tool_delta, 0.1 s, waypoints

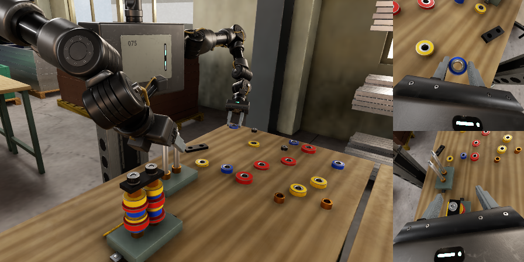R -69 260 566, 29 67 69, 92 0 -39, 78. L 187 447 1205, -22 67 -71, -95 0 30, 43. Base. Camera 518, 1 37 93, 100 -2 0

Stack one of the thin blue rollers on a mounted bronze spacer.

R500501500500499500500 L620533539463500533490 B500500500
